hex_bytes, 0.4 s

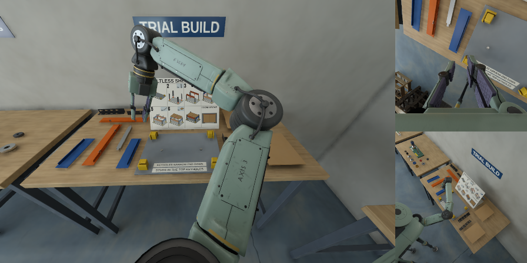R -224 269 433, -33 94 -11, 85 34 39, 26. Base. Head -20 39. Camera 506, 0 63 78, 100 0 0

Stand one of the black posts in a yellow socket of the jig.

800800800800800800C7D985A73782800800
